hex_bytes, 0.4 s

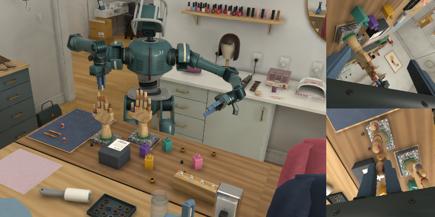R -295 632 1501, 1 100 -1, 54 0 84, 15. L 260 748 1482, -84 38 -40, 3 -70 -71, 100. Base. Camera 960, 1 45 89, 100 -3 0

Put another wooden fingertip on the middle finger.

805800921800800800FF380080080080080080017D800800800
